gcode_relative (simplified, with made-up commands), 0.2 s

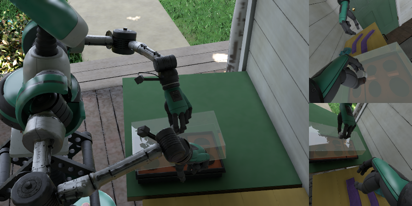R 406 -411 1007, 0 -1 -100, 78 62 0, 27, tips 15 25 124, 23 67 126, 6 68 125, -10 40 66, -22 39 59. L 434 -164 959, 1 -7 -100, -17 98 -7, 16, tips 15 -31 125, 22 -62 123, 4 -62 120, -10 -40 66, -21 -39 59. Base. Camera 155 -1150 1856, 17 77 -61, 98 -21 -1

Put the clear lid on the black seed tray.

T2 G91 G1 X0.4 Y1.2 Z-5.3 A0.4 B1.4 C0.9 S1.2
